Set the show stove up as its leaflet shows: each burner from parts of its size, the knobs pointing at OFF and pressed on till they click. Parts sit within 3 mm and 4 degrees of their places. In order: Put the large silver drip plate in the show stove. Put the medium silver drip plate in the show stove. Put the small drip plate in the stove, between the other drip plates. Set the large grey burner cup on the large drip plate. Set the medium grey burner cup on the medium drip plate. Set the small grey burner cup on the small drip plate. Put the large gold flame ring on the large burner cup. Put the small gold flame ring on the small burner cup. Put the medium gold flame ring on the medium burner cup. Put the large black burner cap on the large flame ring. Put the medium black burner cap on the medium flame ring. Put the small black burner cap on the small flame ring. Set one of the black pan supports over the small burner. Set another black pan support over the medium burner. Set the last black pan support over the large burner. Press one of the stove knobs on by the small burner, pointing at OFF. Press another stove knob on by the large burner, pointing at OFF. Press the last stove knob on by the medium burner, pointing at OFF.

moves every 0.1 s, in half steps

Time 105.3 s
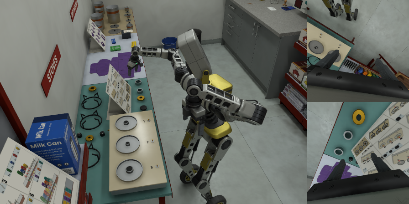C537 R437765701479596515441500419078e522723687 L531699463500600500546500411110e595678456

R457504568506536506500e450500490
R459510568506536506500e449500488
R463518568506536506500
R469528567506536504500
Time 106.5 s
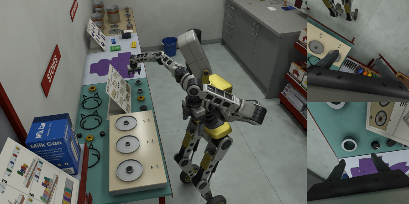C537 R438796739491593537403500477078e499724680 L531699463500600500546500411110e595678456

R546558510500504500500
R528540503
R514522499
R506510498
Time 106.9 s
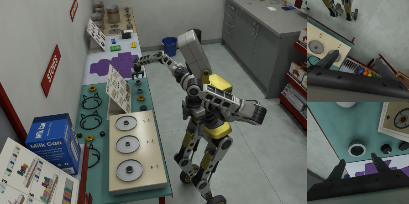C537 R443804740492593537402500478078e501723681 L531699463500600500546500411110e595678456

R502504500
hold
R500500500
hold
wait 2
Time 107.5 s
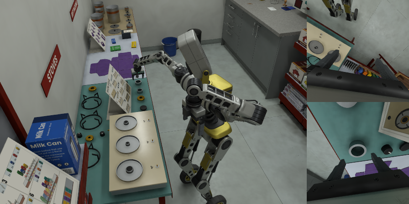C537 R443804740492593537402500478078e501723681 L531699463500600500546500411110e595678456

R498514498
R498530498
R496540498
R496542500
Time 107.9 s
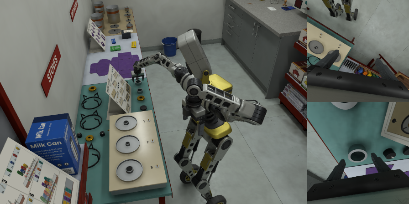C537 R443811739492593537402500478078e497725679 L531699463500600500546500411110e595678456

R498538500
R500528500
R500516500
hold
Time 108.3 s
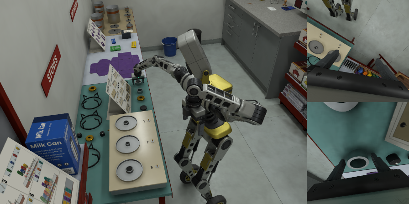C537 R443816739492593537403500478078e492728676 L531699463500600500546500411110e595678456

hold
hold
R500498500500500500460
R500500500500500500460
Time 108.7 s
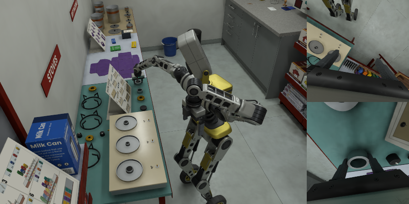C537 R443816739492593537403500478057e492728676 L531699463500600500546500411110e595678456

R500500500500500500460
R500500500500500500490
R500500500500500500490
R500500500500500500490
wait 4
R502478496
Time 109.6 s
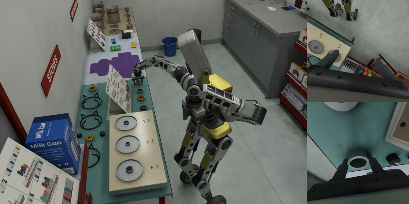C537 R443816739492593537403500478058e492728676 L531699463500600500546500411110e595678456

R501458486
R496448460e555466530 Le500500500
R489448434e555466524
R487448418500498500500e551468518
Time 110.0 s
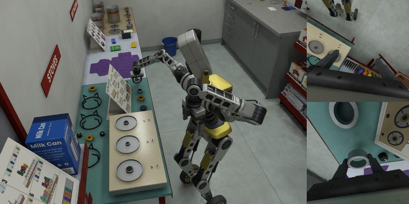C537 R441804729492593537403500478058e503721682 L531699463500600500546500411110e595678456

R488454406500494500500
R492464400500488500500
R494474394500484500500
R496484392498480498500
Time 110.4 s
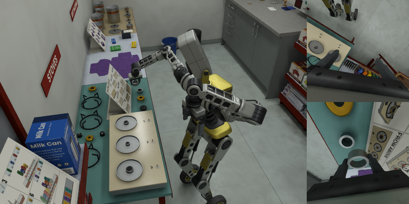C537 R439797707488592536405500468058e511716685 L531699463500600500546500411110e595678456

R498492392498476498500
R500496392500474500500
R501498390500474500500
R499496388498472498500
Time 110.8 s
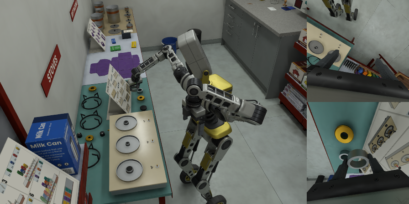C537 R439795683481592533413500450058e512715685 L531699463500600500546500411110e595678456

R499496390498470498500
R500494392500468500500
R502492392500466500500
R499488390500464500500
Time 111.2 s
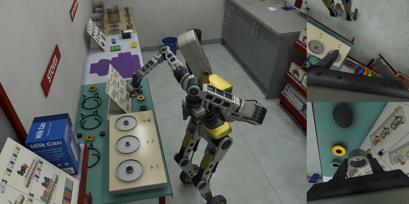C537 R439794659474593527428500430058e508716684 L531699463500600500546500411110e595678456

R499488390500464500500
R500486392500464500500
R502486394498462498500
R502486398498462498500
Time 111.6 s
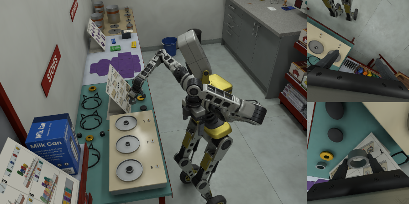C537 R439791635468593518451500413058e500720681 L531699463500600500546500411110e595678456

R500484398500462500500
R500484398500462502500
R502486400500464500500
R502486402500464500500
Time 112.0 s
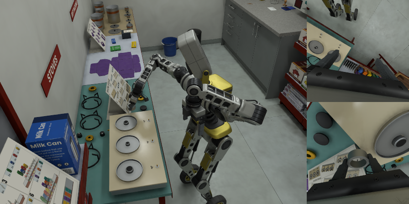C537 R439788613463593509477500403058e489725675 L531699463500600500546500411110e595678456

R502488400500464500500e442516454
R502488398498462500500
R502486400500462500500
R504488400500464500500
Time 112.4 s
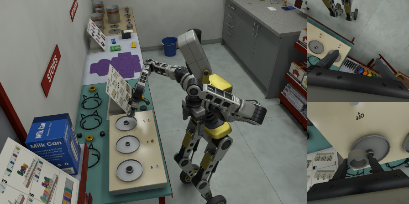C537 R440785591463593498505501400058e477729664 L531699463500600500546500411110e595678456

R504488396498464500500
R506486394498462500500
R504486394500462500500
R504484394500464500500e459502420
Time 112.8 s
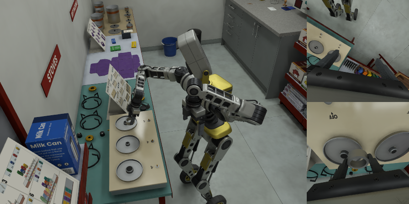C537 R441782567465593488533500406058e466733648 L531699463500600500546500411110e595678456

R506484392500464500500e462496415
R505482390498466500500
R506482392498468500500
R506478392498468502500
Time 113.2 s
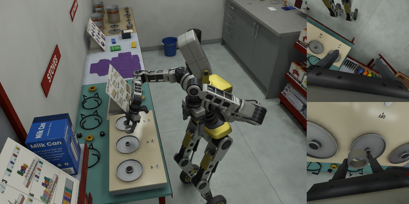C537 R442778543469593479556500417058e459732629 L531699463500600500546500411110e595678456

R506480392500470500500
R506482392500472500500
R506484392498474502500
R506488392498478500500e506490406
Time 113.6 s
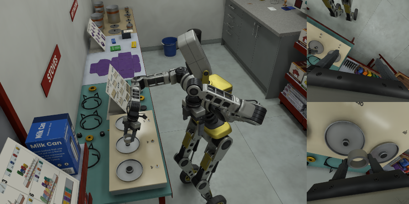C537 R443775519474593473572500431058e458731608 L531699463500600500546500411110e595678456

R506496392498480500500e512488405
R506506394498484502500
R506516396500488502500
R504522398500492500500
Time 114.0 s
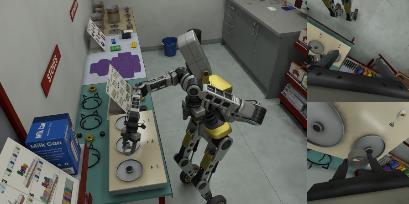C537 R444777496478593471580500440058e462730586 L531699463500600500546500411110e594678456

R504532404498498500500
R503534426
R502530454
R499520476
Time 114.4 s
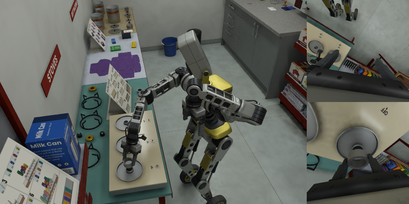C537 R445783482478593470580500440058e472733569 L531699463500600500546500411110e594678456

R498510490
hold
R498500500
hold
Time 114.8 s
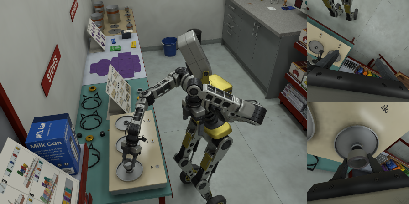C537 R445784481477593470580500440058e473733568 L531699463500600500546500411110e594678456

R500500500
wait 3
R500514500
R500528500
R502534500
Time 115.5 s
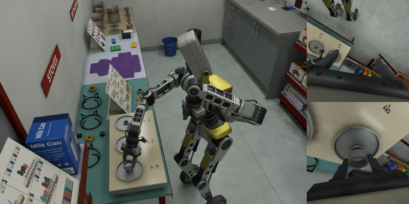C537 R445787481477593470580500439058e474735567 L531699463500600500546500411110e594678456

R502532500
R502528500
R500524500
R500518500
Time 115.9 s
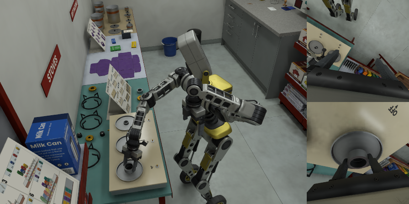C537 R445793481477593470580500439058e475738567 L531699463500600500546500411110e594678456

R500514500
R500508500
hold
hold
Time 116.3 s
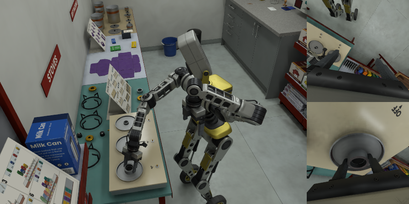C537 R445795481477593470580500440058e475739567 L531699463500600500546500411110e594678456

R500502500500500500519
hold
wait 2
R500498500
hold
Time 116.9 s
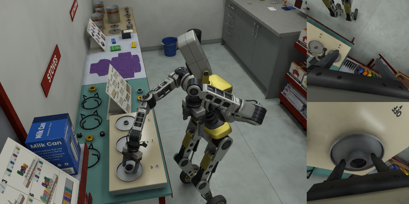C537 R445795481477593470580500440077e475739567 L531699463500600500546500411110e594678456

hold
hold
R500478504e490480506
R501456514e479472517
R502446544
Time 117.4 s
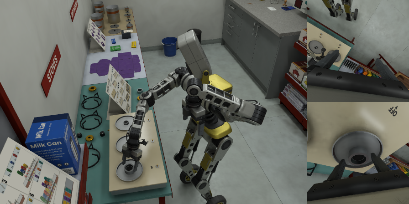C537 R445791482477592470580500440077e473736569 L531699463500600500546500411110e595678456

R503450576
R502458596502500498500
R502466602
R504476606504500498500
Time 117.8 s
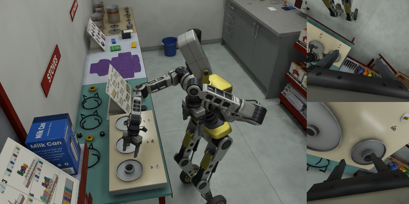C537 R446781501477593470580500440077e462733589 L531699463500600500546500411110e595678456

R505486610e474494601
R505496610504500496500e482494603
R505502610506500496500e490494600
R505506610506500496500
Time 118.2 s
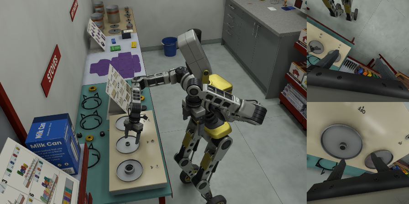C537 R447779525479594473580500440077e458732612 L531699463500600500546500411110e595678456

R505506610506500494500
R505504612506500494500
R503502612506500496500
R503500612508500496500
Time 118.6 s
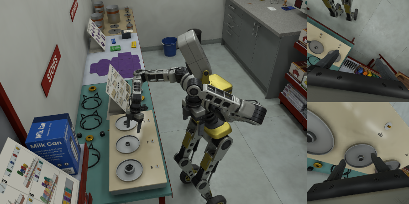C537 R448780546481595475580500440077e460732634 L531699463500600500546500411110e595678456

R505498610508500494500
R503496610506500494500
R503496610506500496500
R503496610508500496500
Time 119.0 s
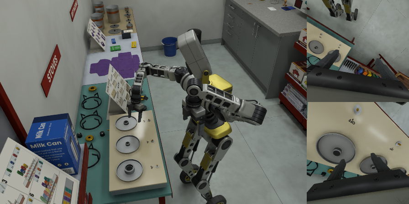C537 R449779573485597480580500439077e470729655 L531699463500600500546500411110e595678456

R505496610508500494500
R505496610508500494500
R503498610508500496500
R503502610508500496500
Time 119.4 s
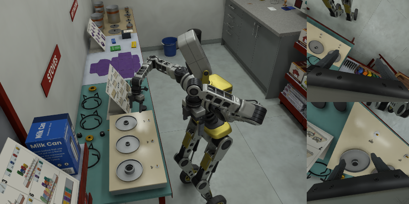C537 R449778594488598484580500440077e485725671 L531699463500600500546500411110e595678456

R503504610508500494500
R503504610508500494500
R502506608506500496500
R504508608506500496500e569486531
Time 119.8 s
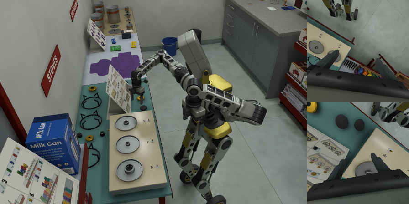C537 R450779618492599489580500440077e501720681 L531699463500600500546500411110e595678456

R503510610508500496500
R502510608506500496500
R502512608506500496500
R502512608506500496500
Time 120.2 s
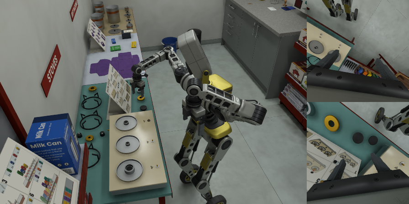C537 R451781645496600494580500440077e514717686 L531699463500600500546500411110e595678456

R500512608506500496500e534494507
R498514608506500498500e528498505
R498516608506500498500e520498503
R498522606
